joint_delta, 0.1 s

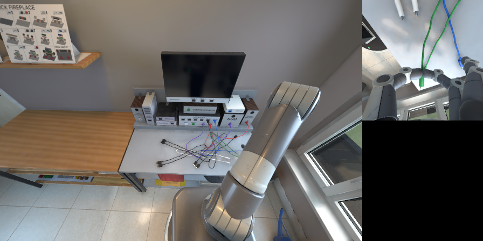R joints 37 43 -12 115 7 23 -32, 378 -371 72, -2 -8 -100, 85 -53 3, 0, tips 0 -13 158, 30 100 174, 0 8 161, -30 100 174. Torso joints 812. Base. Camera 20 153 921, 68 -3 -74, -4 -100 0

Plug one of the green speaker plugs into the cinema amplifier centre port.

R497442522502414559394500t500512492i500497501m500480486r500497500 B500500500
